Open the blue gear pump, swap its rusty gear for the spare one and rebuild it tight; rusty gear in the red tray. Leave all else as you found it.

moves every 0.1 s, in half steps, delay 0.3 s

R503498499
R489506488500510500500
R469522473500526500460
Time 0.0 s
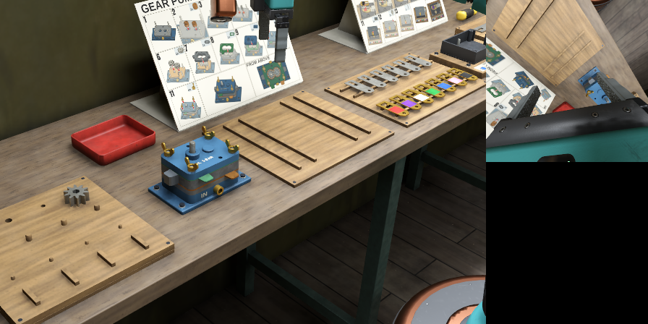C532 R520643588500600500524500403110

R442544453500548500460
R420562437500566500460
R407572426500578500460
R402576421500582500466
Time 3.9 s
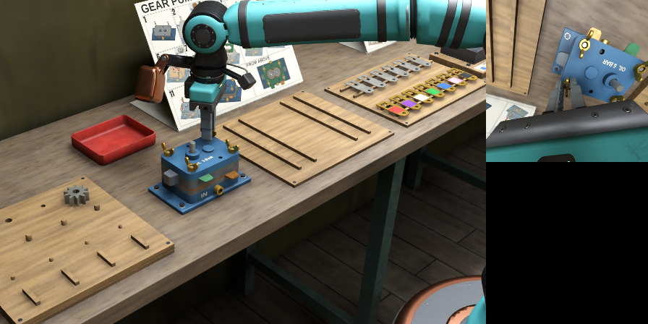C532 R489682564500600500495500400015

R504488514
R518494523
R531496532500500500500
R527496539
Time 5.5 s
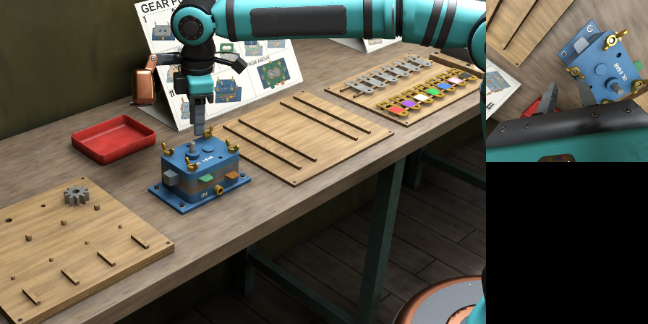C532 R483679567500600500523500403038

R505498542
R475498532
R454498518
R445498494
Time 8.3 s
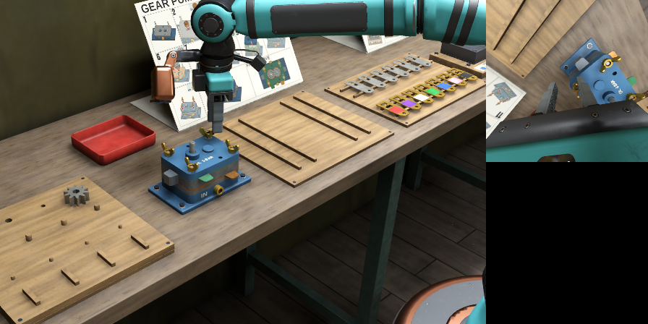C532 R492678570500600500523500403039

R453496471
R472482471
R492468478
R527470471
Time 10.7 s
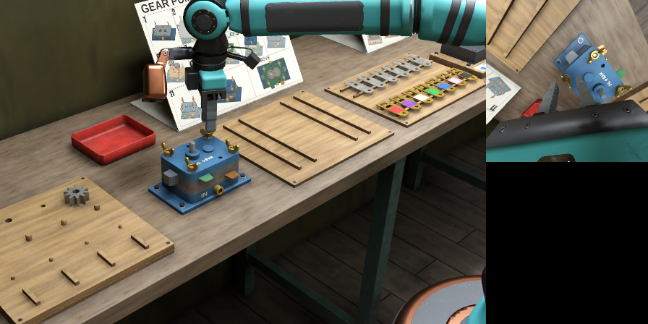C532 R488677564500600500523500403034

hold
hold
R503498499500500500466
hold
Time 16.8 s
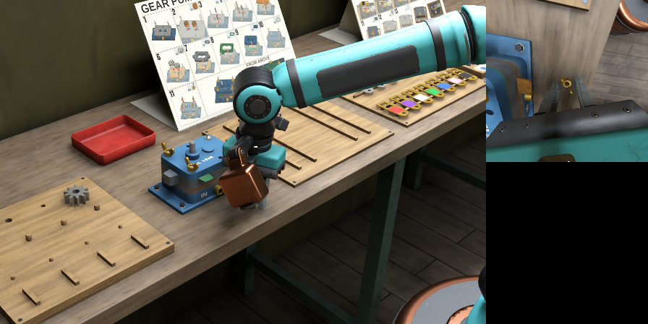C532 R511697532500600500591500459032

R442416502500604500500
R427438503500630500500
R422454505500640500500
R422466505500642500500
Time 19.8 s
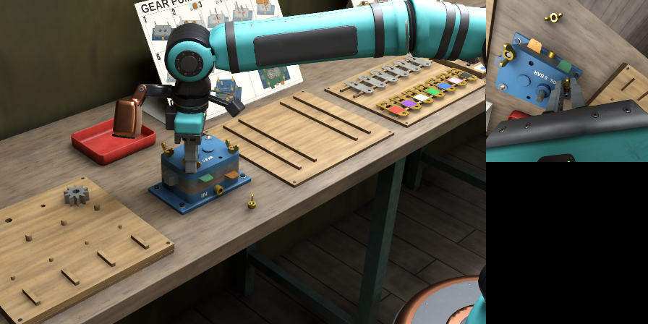C532 R482682533500600500503500400020

R487494477
R473496468
R475498460
R494496456
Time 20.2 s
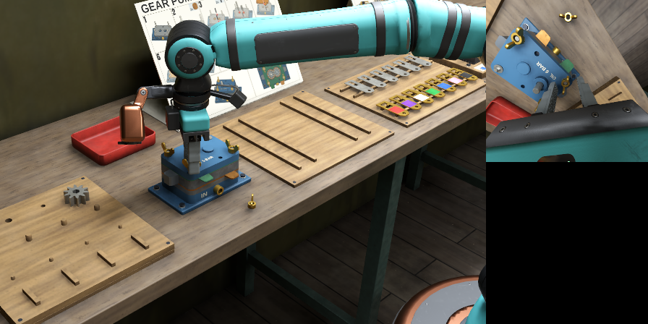C532 R482680532500600500523500403038

R525496464
R548494476
R559496501
R556496521
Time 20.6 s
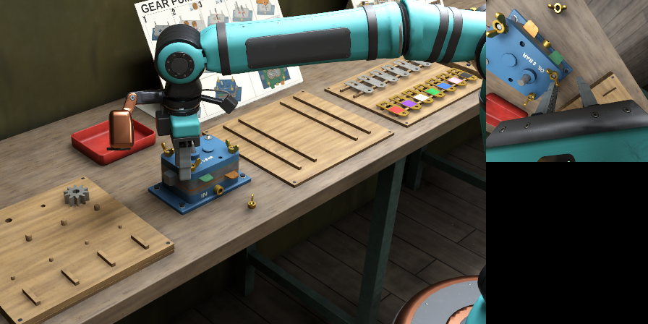C532 R478680526500600501523501403039

R536498537
R511496544
R480498535
R457498521
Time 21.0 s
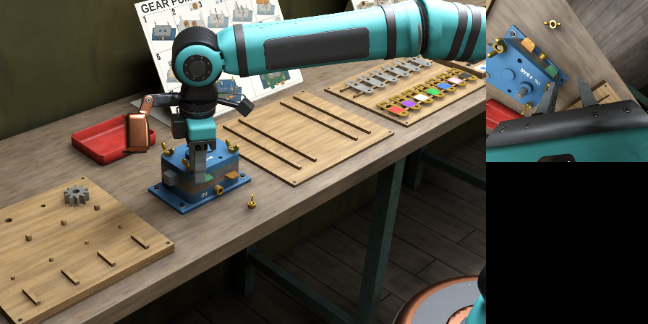C532 R486680525500600501523501403038

R446498499500500500500
R448498478
R469498462
R496496456
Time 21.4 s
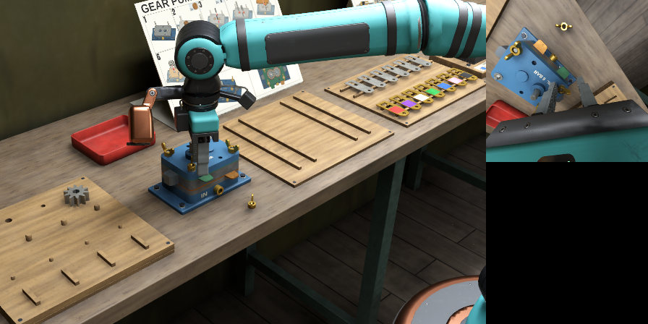C532 R484679531500600500523500403038

R527494465
R548496476
R559496501
R556496521
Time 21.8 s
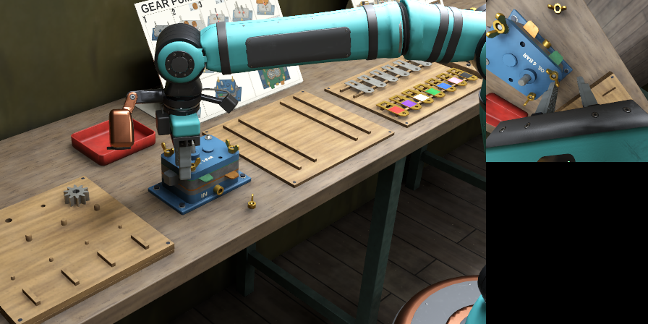C532 R479679526500600500523500403039

R534496537
R507496542
R476498534
R455498521
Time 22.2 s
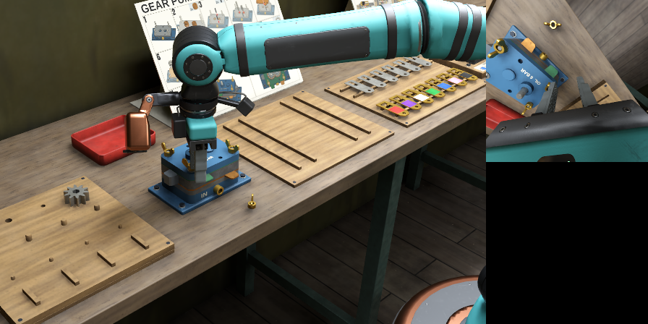C532 R487679525500600500523500403038

R446498499
R449498476
R471498461
R498496457
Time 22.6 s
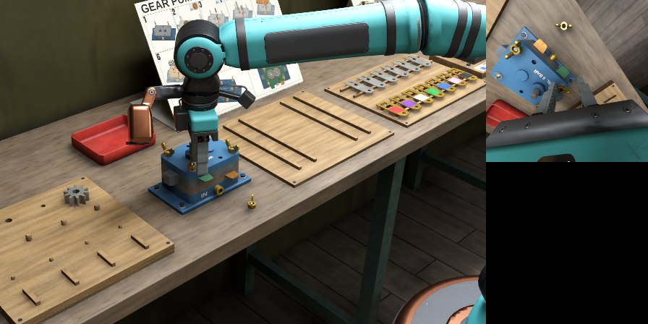C532 R485679531500600500523500403038

R529494465
R549496479
R558496503
R556496523
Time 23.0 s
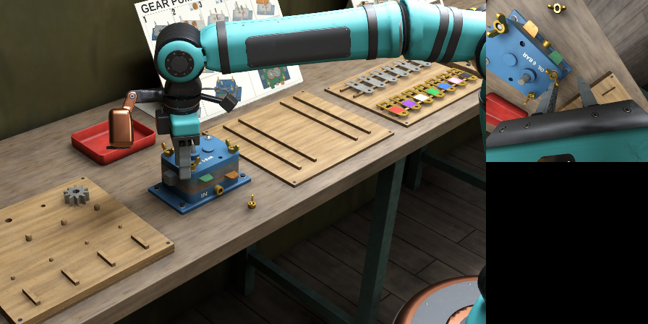C532 R478679526500600500523500403038

R534496537
R507498542
R476500532
R454498518
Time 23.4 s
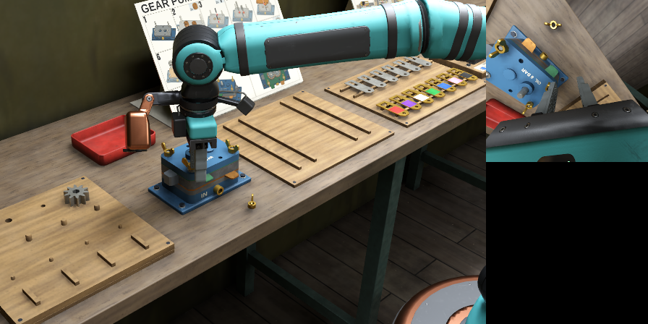C532 R487679526500600500523500403038

R444498496
R449498476
R473498461
R500496458
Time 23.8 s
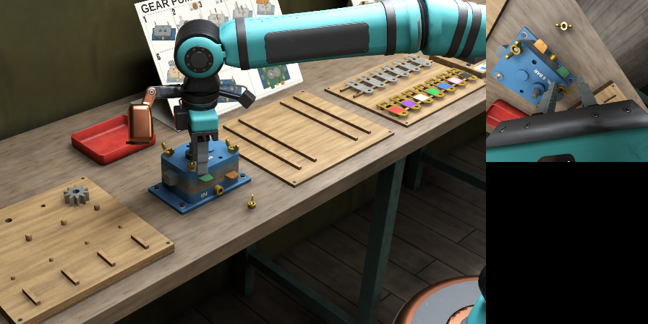C532 R485679531500600500523500403038

R530494466
R549494479
R558496503
R556494521
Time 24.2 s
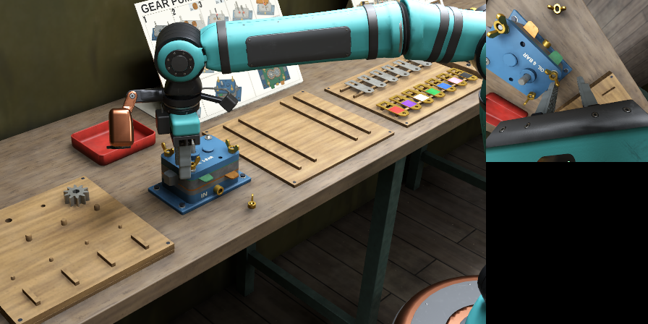C532 R478679526500600500523500403039

R538482524
R515470518
R480472529
R454482543
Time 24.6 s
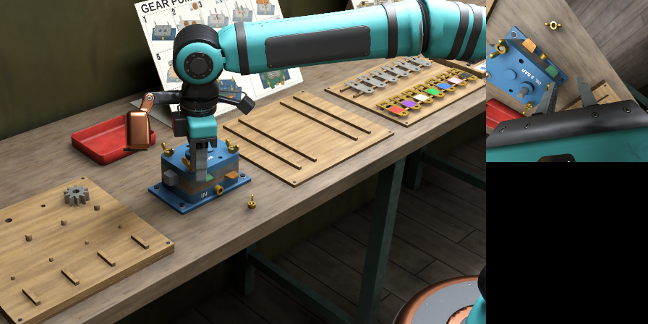C532 R487679525500600500523500403038

R454492542
hold
hold
R502496501
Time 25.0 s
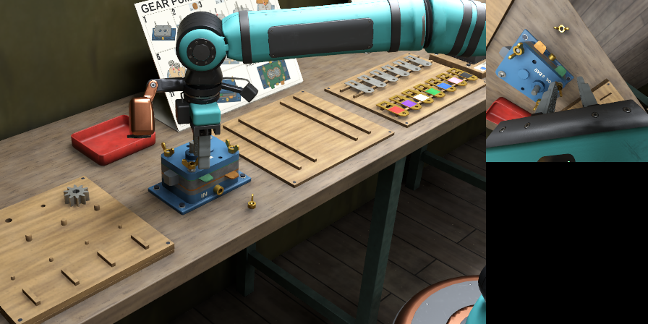C532 R485675530500600500523500403038

hold
hold
R503510499500500500496
R503522499
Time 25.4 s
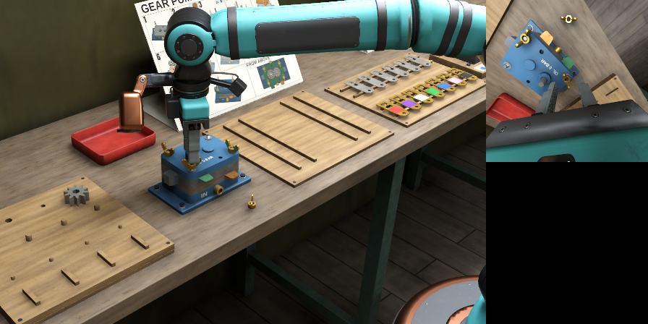C532 R482675533500600500523500403038

R502530501
R500532500
R502522501
R503510499
hold
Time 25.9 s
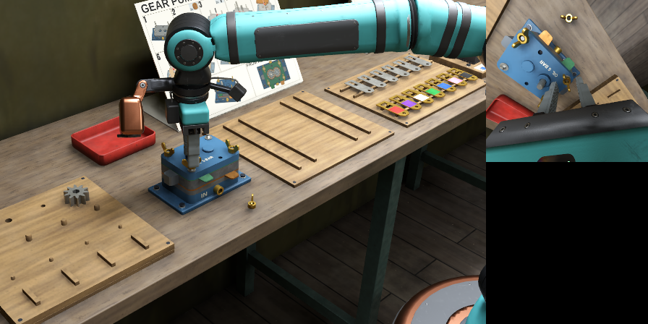C532 R482678533500600500523500403034

hold
R503498499500500500466
hold
hold
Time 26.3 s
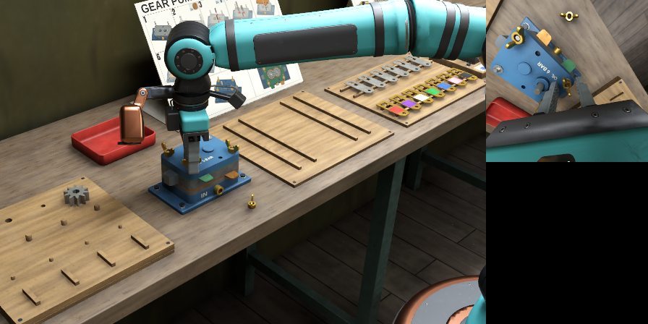C532 R482681533500600500523500403034

hold
hold
hold
R501498498500476500500
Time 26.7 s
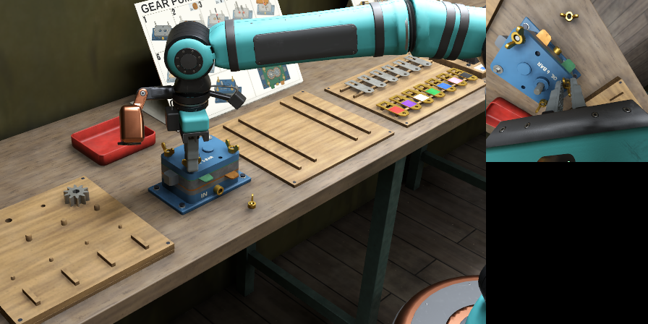C532 R482681533500600500523500403015

R501498498500436500500
R501498498500400500500
R500498500500378500500
R500498500500372500500
R500498500500370500500
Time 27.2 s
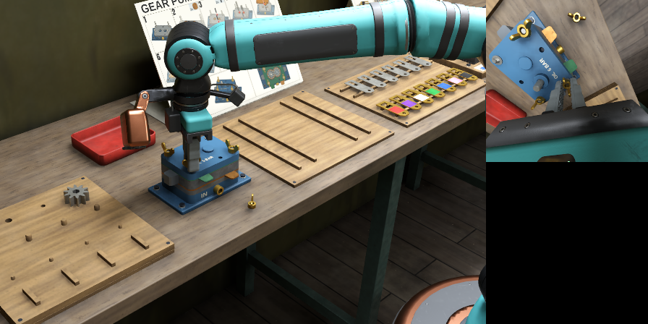C532 R482681533500600500542500409015

R500498500500370500500
R500498500500368500500
R500498500500368500500
R500498500500368500500
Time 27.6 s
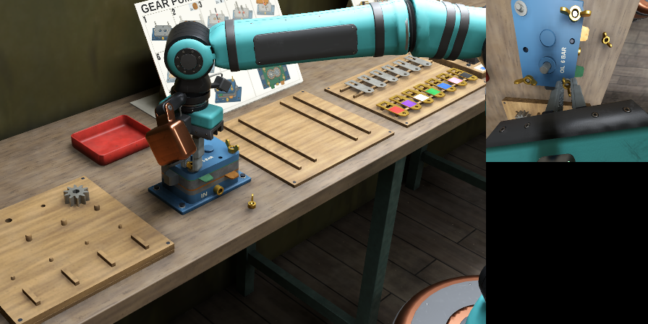C532 R482681533500600500596500471015

R500498500500370500500
R500498500500370500500
R500498500500370500500
R500498500500368500500
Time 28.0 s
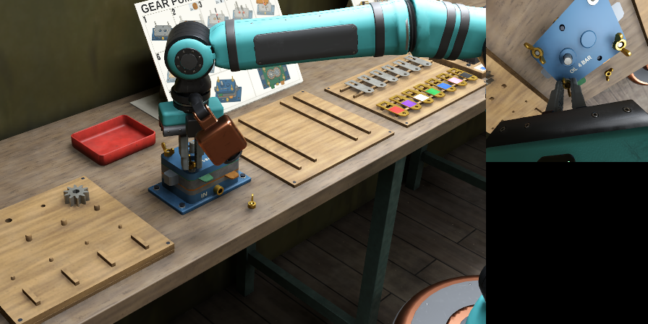C532 R482681533500600500593500537015

R503496499500392500500
R501490498500432500500
R501488498
hold
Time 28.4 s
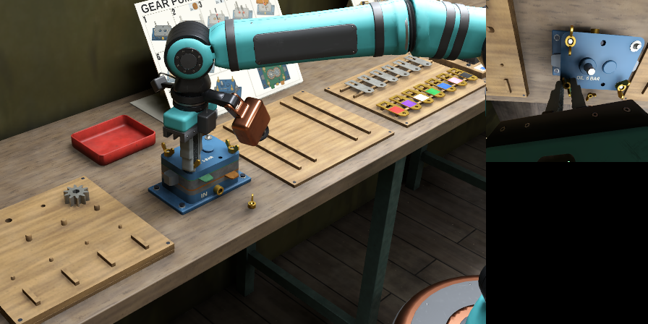C532 R482681533500600500541500591015

R502494501
hold
hold
hold
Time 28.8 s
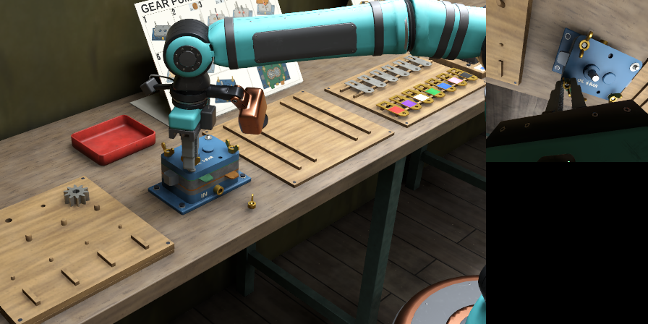C532 R482680533500600500522500598015

R506482487500522500500
R510470476500548500500
R516474459500582500500
R520492448500606500500
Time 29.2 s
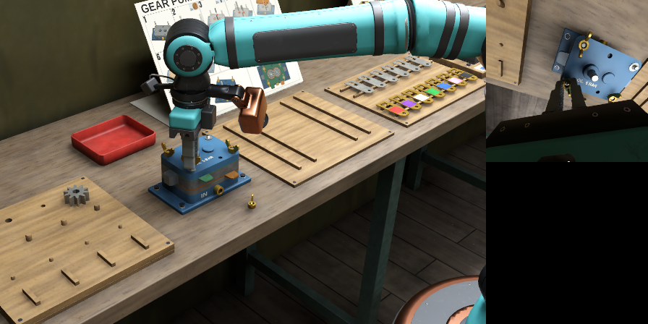C532 R482680533500600500522500597015

R522512442500620500500
R522524440499626502500
R523538438499628502500
R523556438499630502500
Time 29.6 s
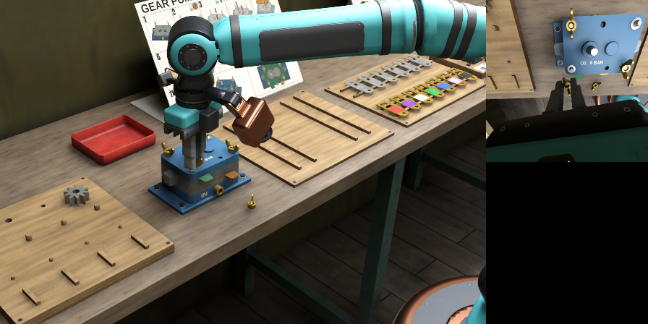C532 R484677527501600500565499576015

R521576444500618500500
R517598457498592499500
R511600472498560499500
R507580485499532502500
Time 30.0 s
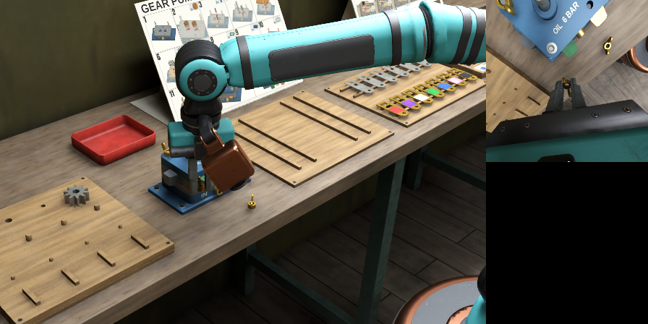C532 R488684516500600501599500510015

R504550493
hold
hold
hold
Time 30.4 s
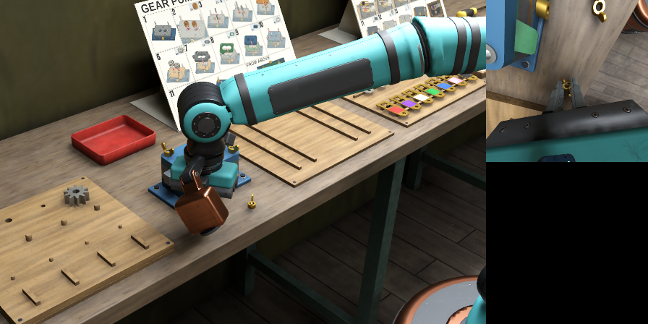C532 R489700512500600500597500476015

hold
hold
hold
R499498502
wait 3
R502498501500500500517
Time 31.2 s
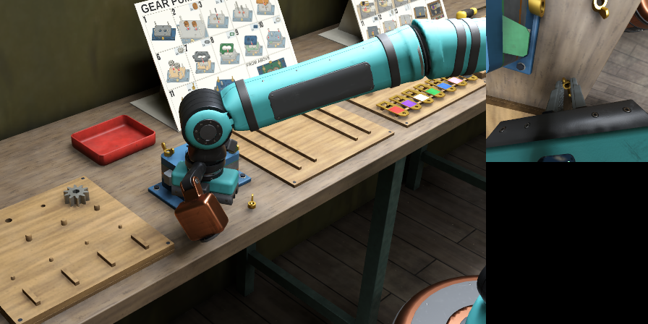C532 R489702511500600500597500475015

hold
hold
hold
R503494499
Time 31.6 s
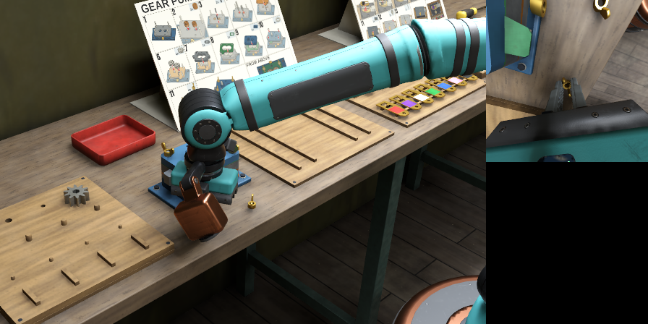C532 R489702512500600500597500475032

R503474499
R503446499
R503418503500506500500
R505400510500514500500
R512400534500546500500
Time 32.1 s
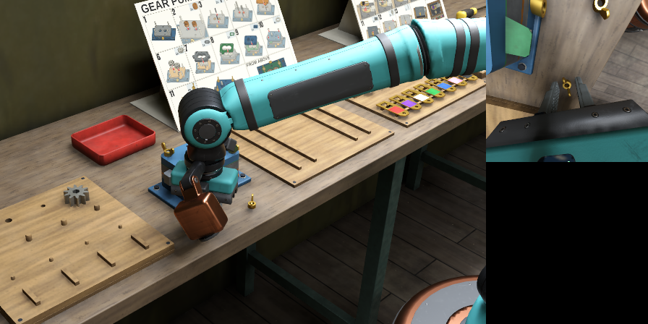C532 R489701512500600500597500475032

R520410560500584500500
R526428580500612500500
R529444590500626500500
R530458592500630500500
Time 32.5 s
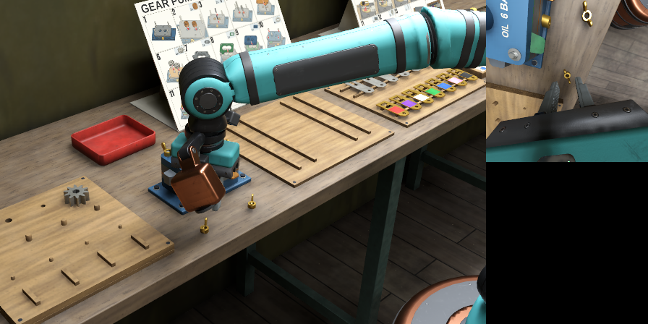C532 R490685515500600500592500460032

R530466592500630500500
R530472592502630501500
R530478592502630501500
R529498590502628501500
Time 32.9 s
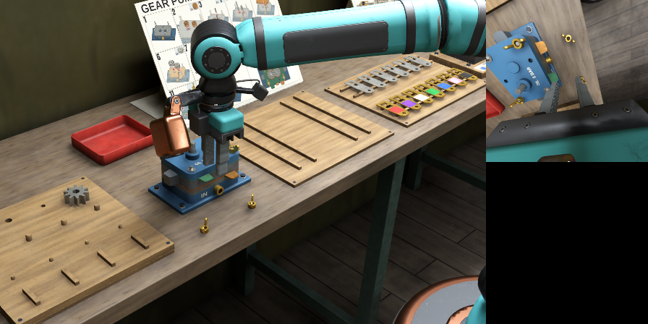C532 R494676528500600499550499414032

R526518585502622501500
R520542560503588499500
R512556534503548499500
R507548511
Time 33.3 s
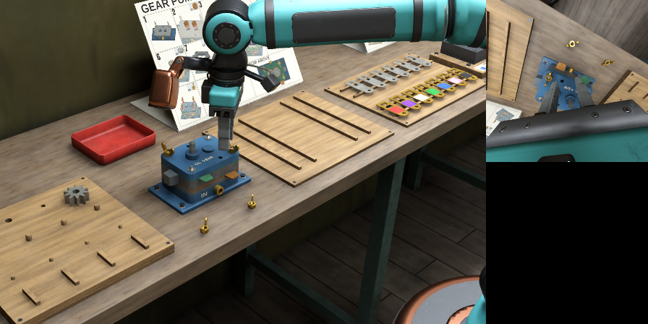C532 R498673543500600499476499403032

R503526503500504500468
hold
hold
R503498499
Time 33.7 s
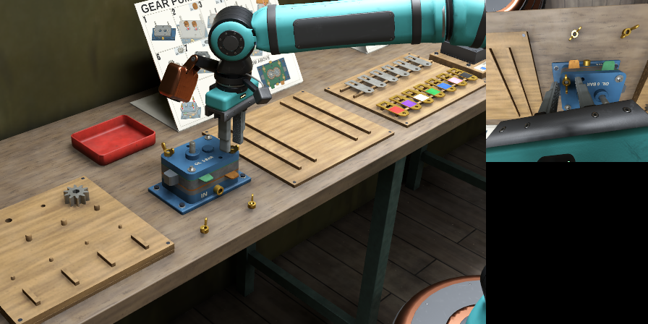C532 R500681551500600500441500419032

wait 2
R503498499502484501500
R503498499502464501500
R503498499500432500500
R503498499500404500500
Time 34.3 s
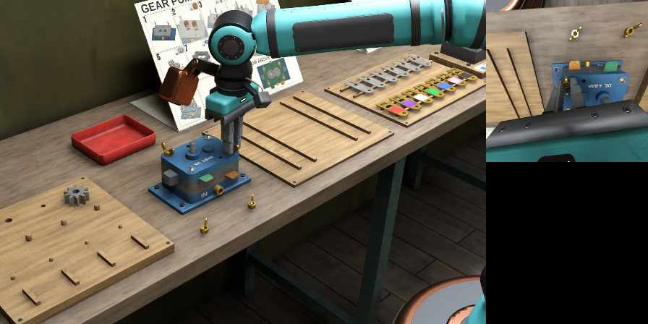C532 R501682551500600500441500419014

R502498501500386500500
R502498501500384500524
R502492501500416500500
R503484499
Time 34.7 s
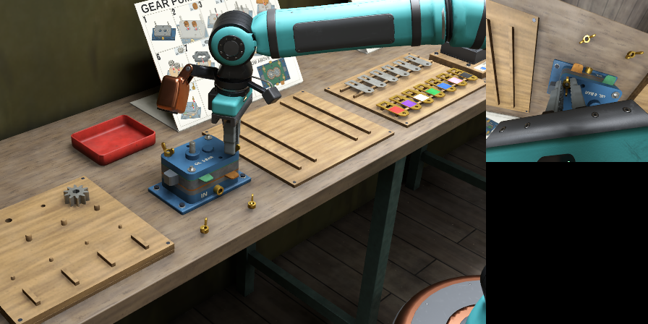C532 R501682551500600500487500401014

R503482492
R501488484
R487494475
R473496468
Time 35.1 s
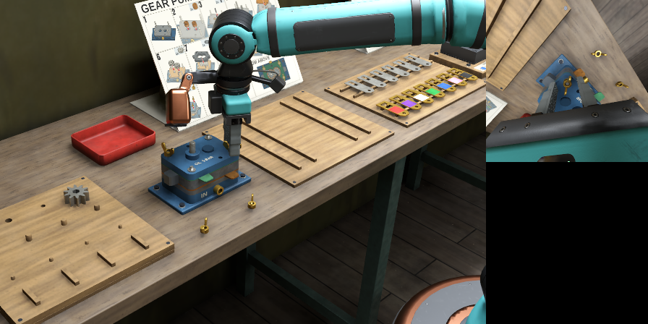C532 R501681551500600501523500403038

R478498459
R496498456
R525496464
R548496478
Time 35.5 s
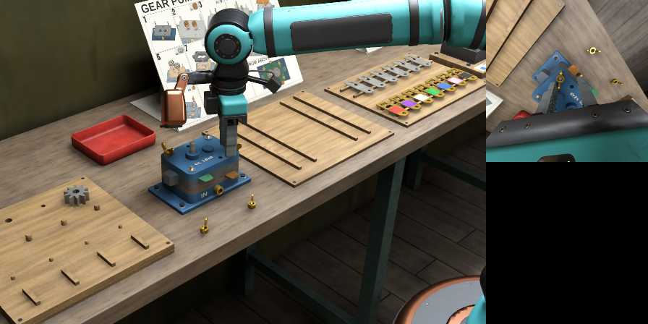C532 R498680547500600501523500403038

R559496499
R557496519
R534496537
R509496543
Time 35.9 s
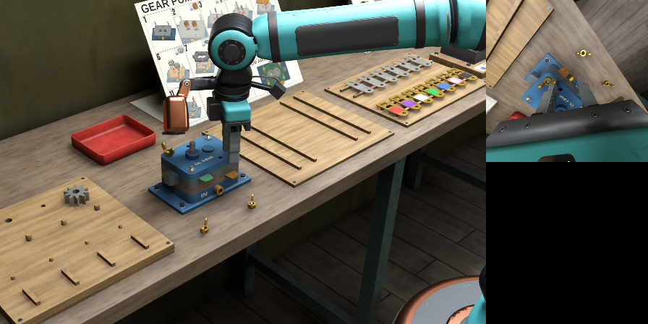C532 R501680542500600501523501403039

R476498534
R455498521500500500500
R444498496
R449498476
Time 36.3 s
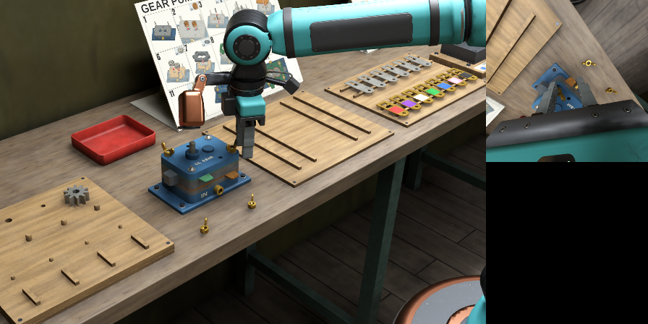C532 R506679548500600500523500403038

R471496461
R498496457
R529496465
R551496481
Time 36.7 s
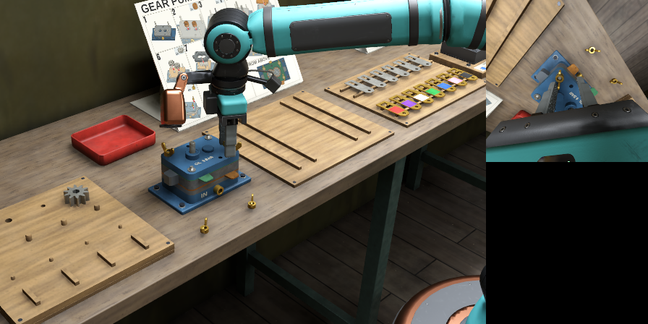C532 R498680547500600500523500403038

R560496503
R556496523
R532498536
R505498542
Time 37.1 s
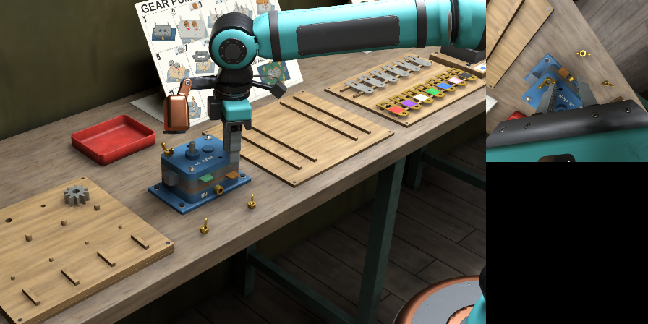C532 R502679542500600500523501403039

R474498533
R454498518
R445498494
R450498475
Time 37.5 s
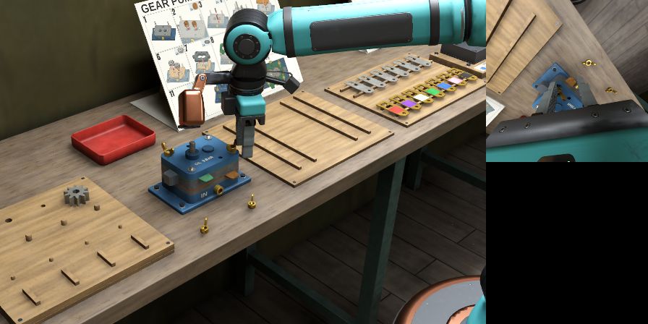C532 R506679548500600500523500403038

R474496459
R502496456
R532496467
R553496482
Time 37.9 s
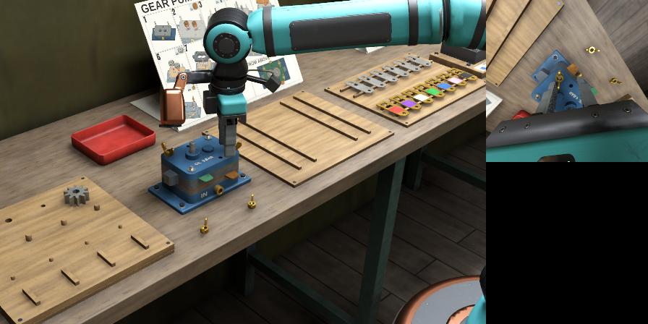C532 R497679546500600500523500403038

R559496505
R553496524
R530496537
R501498540
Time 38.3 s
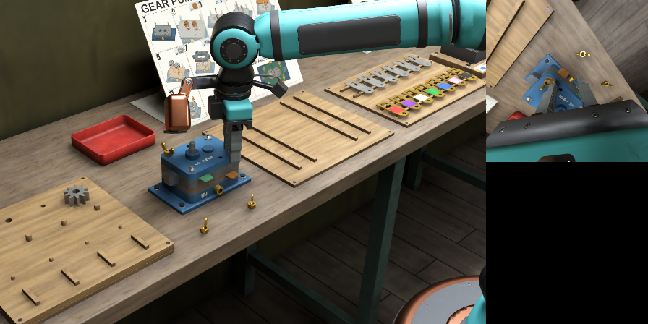C532 R503679542500600500524501403038

R470498532
R452498518
R446498492
R453498471
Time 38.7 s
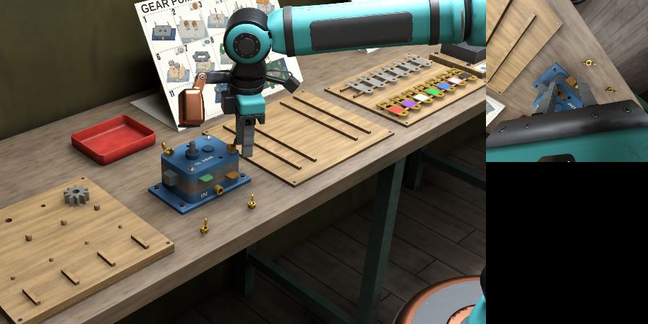C532 R506679548500600500523500403038

R478496459
R504496457
R534496469
R554496484
